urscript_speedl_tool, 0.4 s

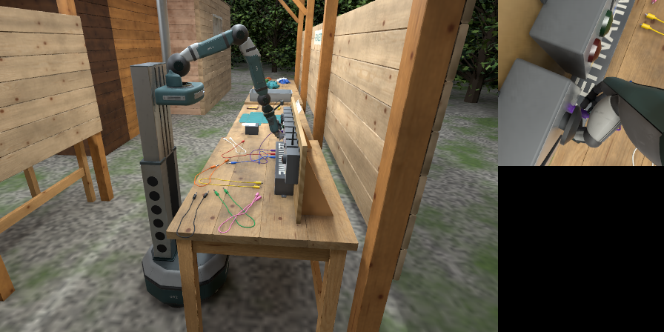R 195 503 1689, 50 61 61, -7 73 -68, 10, tips 17 29 106, 17 65 108, 7 43 73. Base. Camera 1509, 0 39 92, 100 -1 0

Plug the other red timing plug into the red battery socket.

speedl(in_tool([-0.045, -0.006, -0.059, 0.00, 0.00, 0.00]), a=5)
rq_move(224)
set_thumb([0.001, -0.003, 0.000])
set_index([0.000, 0.006, 0.000])
set_middle([0.000, 0.000, 0.000])
set_base([0.000, 0.000, 0.000])
